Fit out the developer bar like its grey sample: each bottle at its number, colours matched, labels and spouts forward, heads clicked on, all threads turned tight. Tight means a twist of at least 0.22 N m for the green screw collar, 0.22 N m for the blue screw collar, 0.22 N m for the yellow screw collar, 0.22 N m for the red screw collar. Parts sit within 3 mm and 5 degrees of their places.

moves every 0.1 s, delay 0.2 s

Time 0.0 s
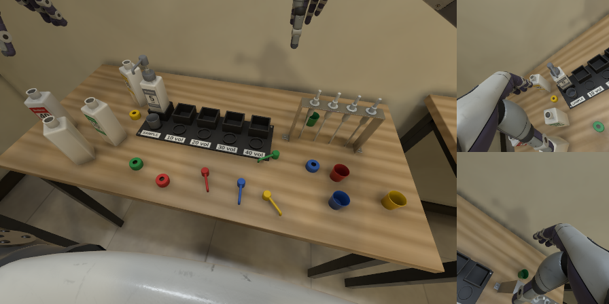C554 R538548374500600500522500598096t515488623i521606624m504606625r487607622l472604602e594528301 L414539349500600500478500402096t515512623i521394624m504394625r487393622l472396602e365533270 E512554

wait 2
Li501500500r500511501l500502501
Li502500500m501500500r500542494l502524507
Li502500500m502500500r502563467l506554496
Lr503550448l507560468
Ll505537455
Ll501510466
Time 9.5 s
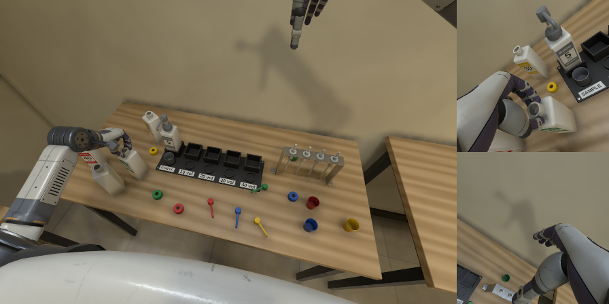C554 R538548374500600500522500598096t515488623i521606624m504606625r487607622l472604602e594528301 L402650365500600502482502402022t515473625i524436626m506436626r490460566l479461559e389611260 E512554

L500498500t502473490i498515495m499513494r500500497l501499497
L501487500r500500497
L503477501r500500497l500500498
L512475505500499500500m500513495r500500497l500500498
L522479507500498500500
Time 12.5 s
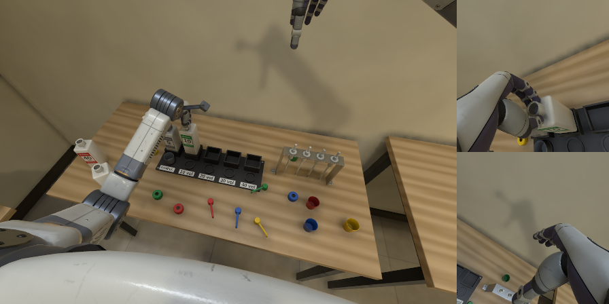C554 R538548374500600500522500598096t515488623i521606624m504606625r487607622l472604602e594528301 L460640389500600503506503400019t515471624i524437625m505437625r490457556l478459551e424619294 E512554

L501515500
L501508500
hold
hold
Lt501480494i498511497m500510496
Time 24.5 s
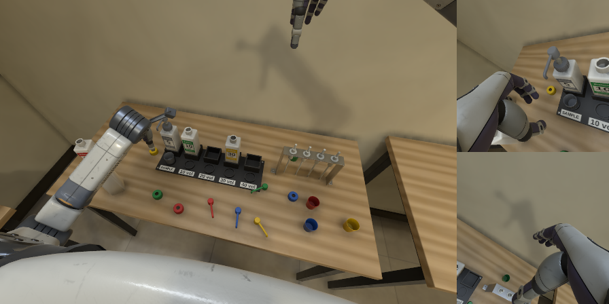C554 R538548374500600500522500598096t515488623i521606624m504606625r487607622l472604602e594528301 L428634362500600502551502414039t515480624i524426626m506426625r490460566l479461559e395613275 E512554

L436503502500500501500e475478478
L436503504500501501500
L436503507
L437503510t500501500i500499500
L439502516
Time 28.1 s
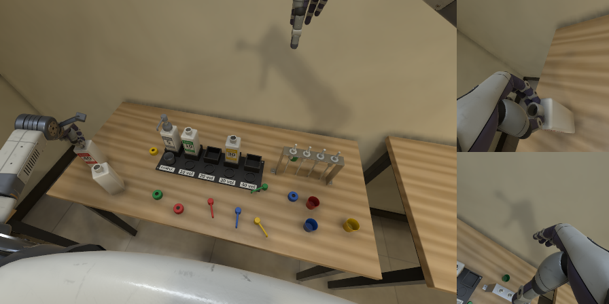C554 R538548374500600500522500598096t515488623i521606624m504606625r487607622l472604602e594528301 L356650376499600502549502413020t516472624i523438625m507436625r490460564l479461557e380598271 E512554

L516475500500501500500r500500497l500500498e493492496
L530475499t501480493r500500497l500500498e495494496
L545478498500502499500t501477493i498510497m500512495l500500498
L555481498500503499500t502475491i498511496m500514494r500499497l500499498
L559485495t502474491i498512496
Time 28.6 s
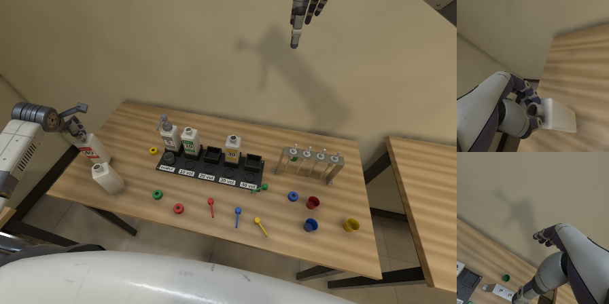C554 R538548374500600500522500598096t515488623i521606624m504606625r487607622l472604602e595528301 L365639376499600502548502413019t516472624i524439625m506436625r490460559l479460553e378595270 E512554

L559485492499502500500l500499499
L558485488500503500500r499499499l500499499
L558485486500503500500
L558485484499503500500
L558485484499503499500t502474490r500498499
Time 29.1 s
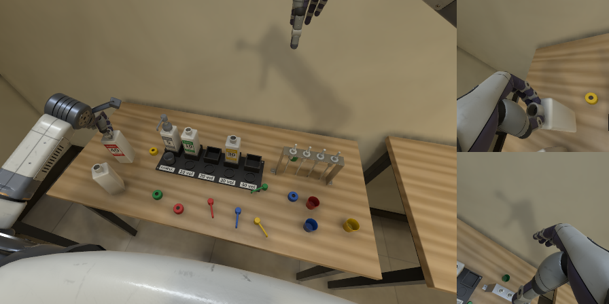C554 R538548374500600500522500598096t515488623i521606624m504606625r487607622l472604602e594528301 L397630371499600502544503410019t516472624i524439625m507437625r490459557l478459551e381599270 E512554

L557485483e512509515
L557485482500502499500
L556485482500503500500
L557486481499503500500
L557485482499503500500
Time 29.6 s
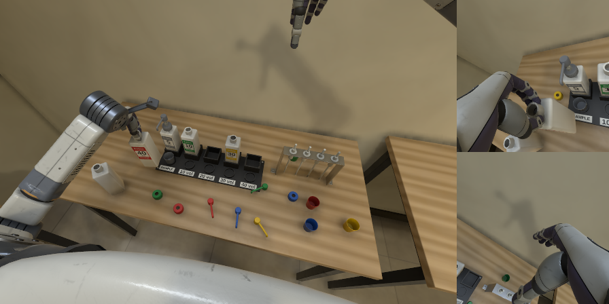C554 R538548374500600500522500598096t515488623i521606624m504606625r487607622l472604602e594528301 L428622362500600502540502409019t516471624i524439625m507436625r490457556l478459551e387605277 E512554

L556486484
L548488487500502500500
L540489491500503499500e513490530
L537490492e490460543
L536490493499502500500e487441552
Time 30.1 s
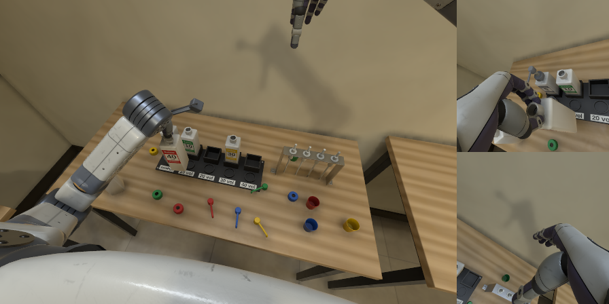C554 R538548374500600500522500598096t515488623i521606624m504606625r487607622l472604602e594528301 L457615353499600502536502407019t516471624i524439625m507436625r490457556l478459551e404611291 E512554

L538491495e500441551
L543490496499501499500e516447548
L551488499499502499500e532453546
L556486503499503500500e544460541
L559486510499503500500e549459536
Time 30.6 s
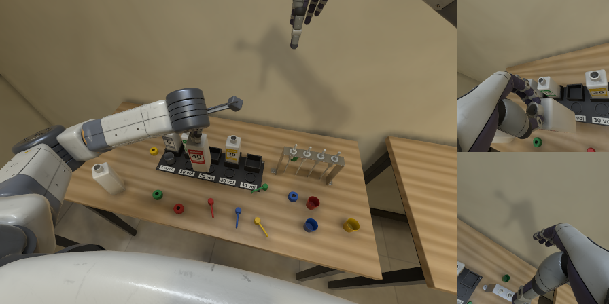C554 R538548374500600500522500598096t515488623i521606624m504606625r487607622l472604602e595528301 L479609350500600503533503406019t516471624i524439625m507436625r490457556l478459551e406586317 E512554

L557487518500503499500e548454529
L553490526500503499500e544451522
L550495532e543460515
L545506533500502499500e539485507
L539519529500502499500e536505502
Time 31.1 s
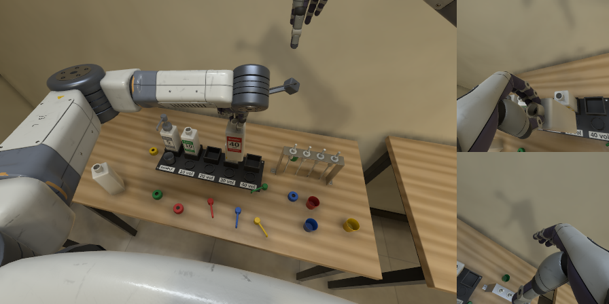C554 R538548374500600500522500598096t515488623i521606624m504606625r487607622l472604602e594528301 L509603359499600502528502404019t516471624i524439625m507436625r490457556l478459551e431562335 E512554

L530536523500502499500t501474491i498511496m499515493e529516499
L523549517e524523497
L514552511e516531494
L507550506501501499500e508534492
L502540502e503526493
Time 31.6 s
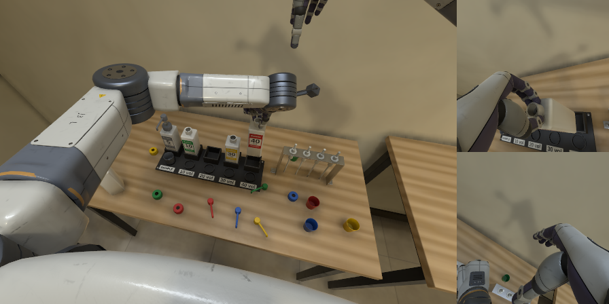C554 R538548374500600500522500598096t515488623i521606624m504606625r487607622l472604602e594528301 L526619372499600501526502403019t515471624i524439625m507436625r490457556l478459551e449562336 E512554

L500528500e502515496
L500514499
L500504500500500500500t500481494i499507498m499511495
L500500500t500482495
hold
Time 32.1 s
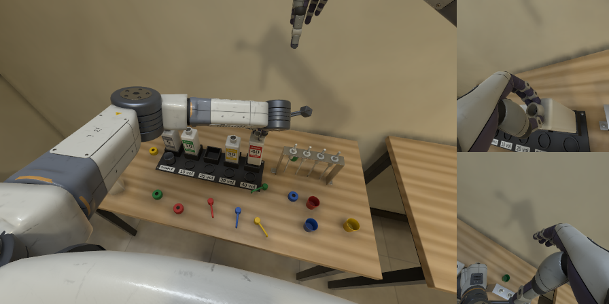C554 R538548374500600500522500598096t515488623i521606624m504606625r487607622l472604602e594528301 L528635373500600502525502403019t515472624i524439625m507436625r490457556l478459551e453573333 E512554

hold
L501503502499500502500
L501506503499500504500
L501510502
L500514501
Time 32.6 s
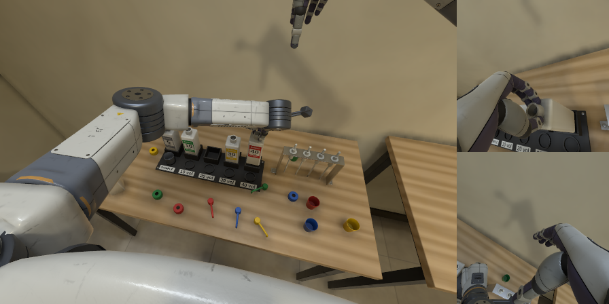C554 R538548374500600500522500598096t515488623i521606624m504606625r487607622l472604602e595528301 L528636374498600501525502403019t515472624i524439625m506437625r490457556l478459551e453573333 E512554

L500519500
L500521499t502480494
L500519500t502477492i498508497m499512495
L500515500t502474490i498509496m499514494
L500508500t502476492i498509497m500513495
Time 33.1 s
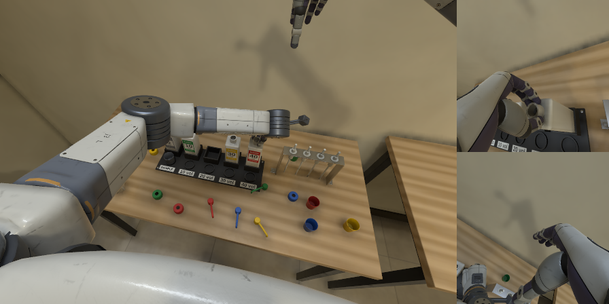C554 R538548374500600500522500598096t515488623i521606624m504606625r487607622l472604602e594528301 L528645374496600501525502403019t515472624i524439625m506437625r490457556l478459551e456578332 E512554

Lt501482494i499507498m500511496
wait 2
L500501500t500491498i499504499m500506498
Lt500499500i499500500m501500500
Lt500502500i500498500m500498500
Lt500503500i500496500m500496500
Lt500508500i500490500m500491500r500501502l500501501
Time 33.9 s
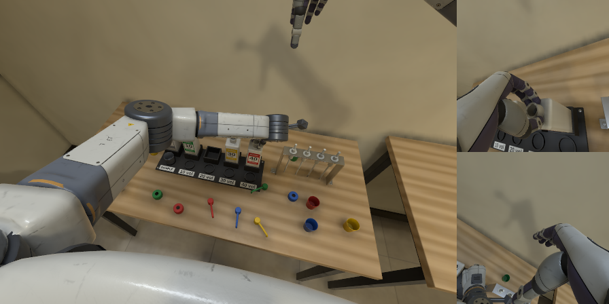C554 R538548374500600500522500598096t515488623i521606624m504606625r487607622l472604602e594528301 L528648374497600501525502403021t515473624i524438625m505436626r490457556l478459551e457580331 E512554

Li500490500r500503503l501503503
Lt500503500i500494500m501496500r500501505l500502505
Lt500501500r500501503
L499494500r500500502l500500502
L499485500t500499500r500500502l501500502e496490504
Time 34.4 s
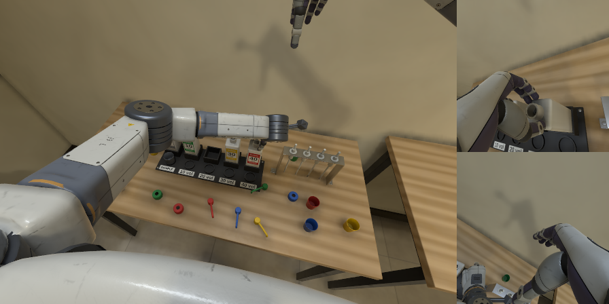C554 R538548374500600500522500598096t515488623i521606624m504606625r487607622l472604602e594528301 L528648374496600501525502403038t515480624i524427625m506426626r490459559l479461554e457580331 E512554

L493479499500504500500r500500502e486486506
L482480497500509500500r500500502l501500502e471486507
L468485495500516500500t501500500r500500502l500500502e451487505
L455491493500523500500t500501500r500500502e433487500
L445496490499527499500i500499500r500500502e422485492
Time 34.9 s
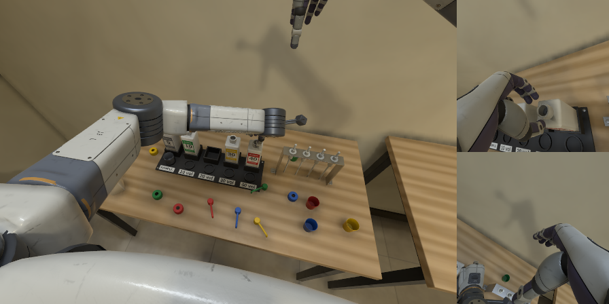C554 R538548374500600500522500598096t515488623i521606624m504606625r487607622l472604602e594528301 L524641373497600502519502402037t515479624i524427625m506427626r490459563l479461557e449575333 E512554

L440498488499530499500l500500501e417483483
L439498488499532499500m500499499r500501501e419481474
L440499488499532499500e426479467
L440499489500530499500m500499500e435476463
L439500488500528499500
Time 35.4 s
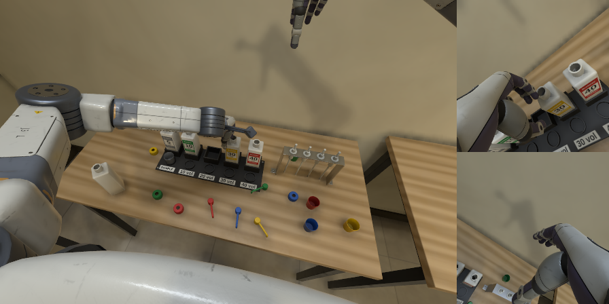C554 R538548374500600500522500598096t515488623i521606624m504606625r487607622l472604602e595528301 L496638368498600502468502405038t515480624i524426625m506427625r490459565l478461559e410566327 E512554

L443499489499524499500
L448499491499520500500
L453500493499517500500t500501500i500499500e477479475
L456500493499514500500e480483476
L457500493500513500500e481492474
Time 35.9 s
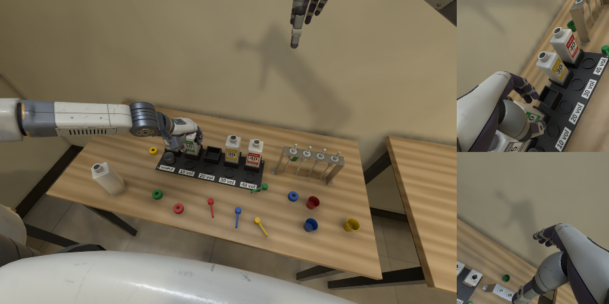C554 R538548374500600500522500598096t515488623i521606624m504606625r487607622l472604602e595528301 L465637362501600502428502431039t515480624i524426625m506426625r490460566l478461560e382555307 E512554

L456500492500512500500e481505468
L449499491499512500500e481506466
L441500489499513500500
L440499489500511500500
L440499488500509500500
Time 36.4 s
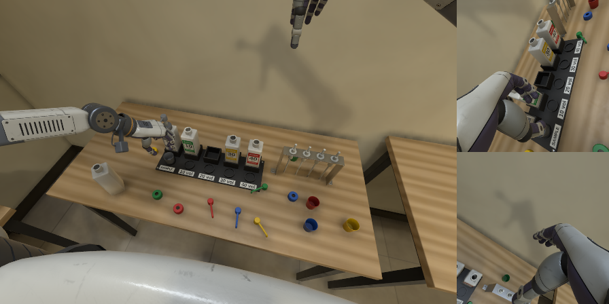C554 R538548374500600500522500598096t515488623i521606624m504606625r487607622l472604602e594528301 L439637357501600501414502450040t515481624i524425625m506426625r490460566l478461560e371552291 E512554

L440499488500507500500
L441500489500506500500
L440500489500506501500
L443501490499506501500
L453504492499505500500
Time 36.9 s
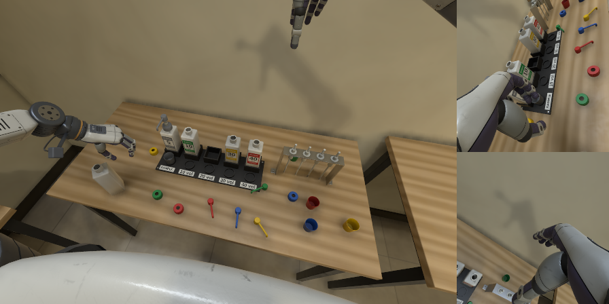C554 R538548374500600500522500598096t515488623i521606624m504606625r487607622l472604602e594528301 L407637351502600501407503464040t515481624i524425625m506426625r490460566l478461560e365551275 E512554

L464508494500504500500
L479513496
L492514499
L498510500
hold
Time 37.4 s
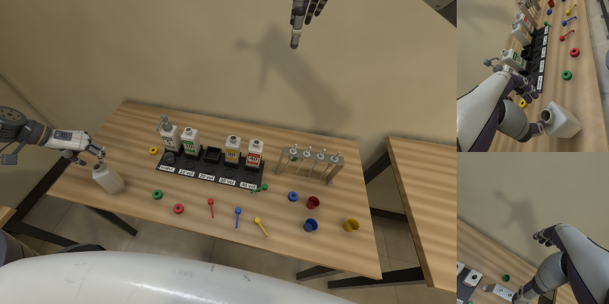C554 R538548374500600500522500598096t515488623i521606624m504606625r487607622l472604602e595528301 L384640347502600501404503471040t515481624i524425625m506426625r490460566l478461560e364551274 E512554

hold
hold
L500507499i500501500
L499515499500500501500i500499500
L499518500t501492499i500503500m500504499l501500499
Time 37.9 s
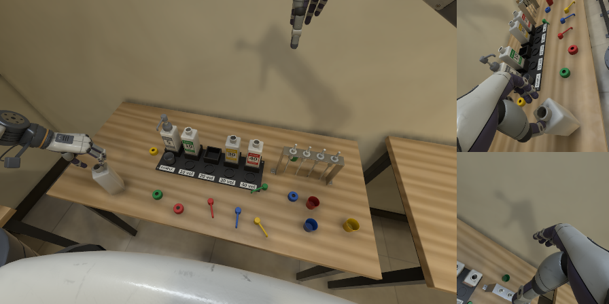C554 R538548374500600500522500598096t515488623i521606624m504606625r487607622l472604602e594528301 L384643347502600501404502471040t515481624i524425625m506426625r490460566l478461560e365552275 E512554

L500515501t500499500i500500501m500501500l501500500
L500509500t501489498i499506499m500505498r500500499l500499499
Lt500502501i500501500m500500501r500500501l500500501
Lm500499501r500500501
Lm500498501
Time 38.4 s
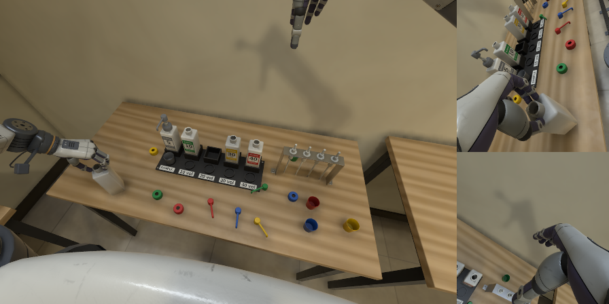C554 R538548374500600500522500598096t515488623i521606624m504606625r487607622l472604602e594528301 L383650346501600501404501471029t516474623i523429625m506430624r490460565l479461559e366553279 E512554

Lt500496500i500505500m500505500
Lt500494500
Lt500494500i500505500m500505500
Lt500495500i500505500m500505500
Lt500495500i500505500m500506500
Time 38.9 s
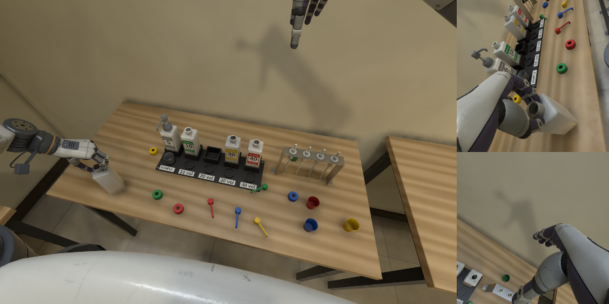C554 R538548374500600500522500598096t515488623i521606624m504606625r487607622l472604602e594528301 L383650346501600501404501471026t515473625i523433625m506433625r490460566l479461560e366553279 E512554

Lt500499499i500501499m500501499
Lt501488496i499505498m500504497r500500498l500500498
Lt502477492i499509497m499509496r500500497l501500497
L500499500t503471489i498513496m499513495r500500497
L501489500t502473490i498514496r500500497l501499497
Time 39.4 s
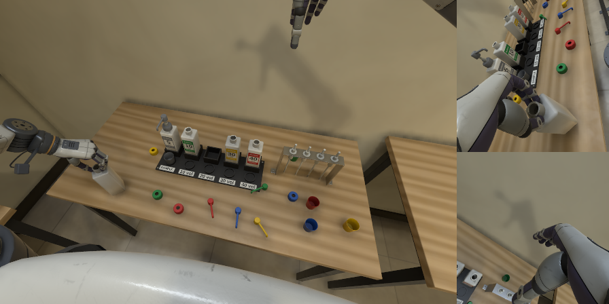C554 R538548374500600500522500598096t515488623i521606624m504606625r487607622l472604602e594528301 L383650346501600501404501471021t516471624i524435625m506435625r490460565l479461559e366553279 E512554

L504479501m500514494r500500497
L513477505r500500497l500500498
L525480509r500500497l500500498
L539485512499497500500
L550491512499494500500m499513495r500499497l500499498
